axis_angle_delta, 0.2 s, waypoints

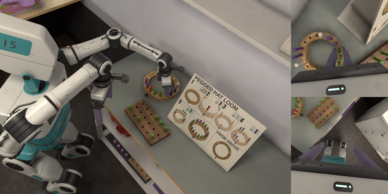R 372 -25 316, 0 0 -100, 0 -100 0, 128. L 619 337 60, 17 4 -98, 23 -97 0, 24. Base. Camera 590 -592 1178, -6 61 -79, 98 19 8

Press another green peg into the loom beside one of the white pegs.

left position: 0.0 0.0 0.0; gripper: 2.9
base: 0.0 0.0 0.0
